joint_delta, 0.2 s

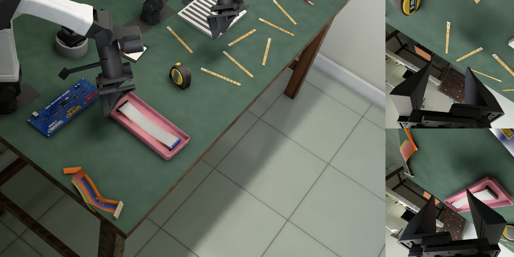R joints 48 -2 115 51 118 -7, 307 -148 100, 50 -13 -85, -66 58 -48, 69. L joints -19 -22 129 42 69 6, 324 325 118, 58 -17 -80, -22 91 -35, 75. Camera 1007 -873 1337, -31 54 -78, 74 66 17

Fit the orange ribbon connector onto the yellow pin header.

R485495504511502410500
